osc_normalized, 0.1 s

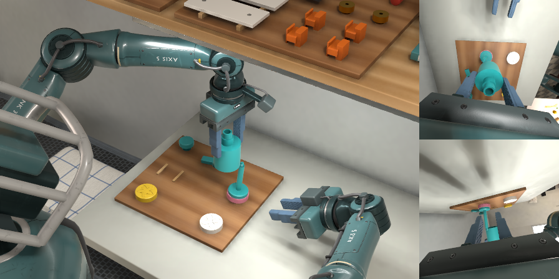R 556 -56 74, -19 85 -48, -97 -23 -1, 29. L 533 91 160, -1 0 -100, -99 -16 0, 55. Base. Camera -102 -718 1007, 46 63 -63, 80 -60 -1

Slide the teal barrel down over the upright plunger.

[0.000, 0.000, 0.000, 0.000, 0.000, 0.000, 0.48, 0.026, -0.020, -0.024, 0.010, 0.000, 0.000, 0.18, 0.000, 0.000, 0.000]
